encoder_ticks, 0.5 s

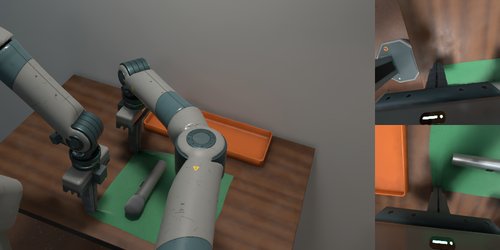R joints 90 -4 -94 48 -87 87 -34, 728 68 13, -1 -1 -100, -100 6 1, 2. L joints 122 15 -135 121 104 -47 174, 491 83 13, 1 0 -100, 100 -6 1, 2. Torso joints 580. Camera -109 -301 909, 73 19 -66, 32 -94 8
3069,2001,979,2595,1053,3042,1658,2,3439,2221,514,3419,3233,1519,4026,2,580

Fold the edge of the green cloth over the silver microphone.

3068,2010,979,2613,1050,3035,1667,3,3434,2226,516,3416,3239,1517,4014,3,580
